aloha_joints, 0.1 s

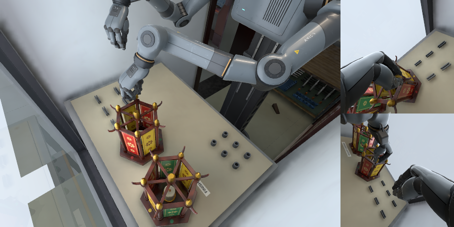R joints 22 31 2 114 45 -95 -6, 576 -270 335, 0 1 -100, 87 50 0, 0, tips 17 41 123, 24 53 125, 6 50 124, -13 41 61. L joints 59 10 -55 73 30 -82 61, 636 -91 251, -14 0 -99, -99 7 14, 8, tips 17 -33 123, 24 -57 125, 6 -59 124, -14 -43 56. Torso joints 800. Base. Camera 827 353 748, -39 -47 -79, -80 60 4
[1.037, 0.172, -0.965, 1.276, 0.519, -1.428, 1.057, 0.09, 0.017, -0.033, 0.123, 0.024, -0.057, 0.125, 0.006, -0.059, 0.124, -0.014, -0.043, 0.056, 0.379, 0.536, 0.033, 1.991, 0.792, -1.652, -0.106, 0.00, 0.017, 0.041, 0.123, 0.024, 0.053, 0.125, 0.006, 0.050, 0.124, -0.013, 0.041, 0.061, 0.800, 0.000, 0.000, 0.000]

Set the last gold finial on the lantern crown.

[1.024, 0.180, -0.975, 1.299, 0.491, -1.420, 1.072, 0.00, 0.019, -0.045, 0.120, 0.023, -0.050, 0.123, 0.006, -0.054, 0.122, -0.013, -0.043, 0.057, 0.379, 0.536, 0.033, 1.991, 0.792, -1.652, -0.105, 0.00, 0.018, 0.044, 0.122, 0.024, 0.050, 0.124, 0.006, 0.049, 0.123, -0.013, 0.042, 0.061, 0.800, 0.000, 0.000, 0.000]
